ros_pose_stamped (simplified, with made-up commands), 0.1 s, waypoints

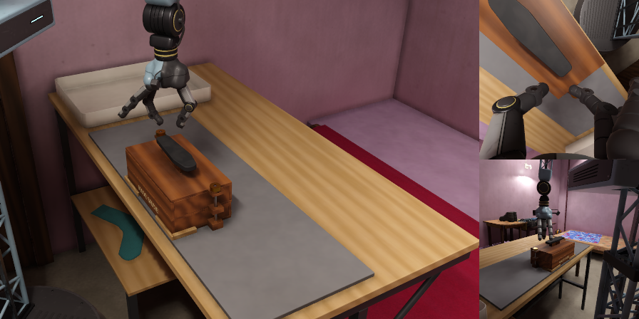R 440 283 210, 0 -1 -100, -100 7 0, 38, tips 0 -32 176, 30 124 157, 0 29 178, -30 124 157. Camera 889 -1025 891, -16 85 -51, 98 20 2
pose: {position: {x: 0.4402, y: 0.2828, z: 0.2098}, orientation: {x: 0.683, y: -0.731, z: 0.004, w: 0.001}}
gripper: {position: 0.0377}
thumb: {thumb_x: 0.0000, thumb_y: -0.0319, thumb_z: 0.1760}
index: {index_x: 0.0303, index_y: 0.1242, index_z: 0.1571}
middle: {middle_x: 0.0000, middle_y: 0.0292, middle_z: 0.1778}
ring: {ring_x: -0.0303, ring_y: 0.1243, ring_z: 0.1568}

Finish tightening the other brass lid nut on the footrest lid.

pose: {position: {x: 0.4098, y: 0.3172, z: 0.2008}, orientation: {x: 0.833, y: -0.554, z: 0.004, w: 0.002}}
gripper: {position: 0.0374}
thumb: {thumb_x: 0.0000, thumb_y: -0.0324, thumb_z: 0.1761}
index: {index_x: 0.0303, index_y: 0.1241, index_z: 0.1572}
middle: {middle_x: 0.0000, middle_y: 0.0290, middle_z: 0.1779}
ring: {ring_x: -0.0303, ring_y: 0.1244, ring_z: 0.1567}
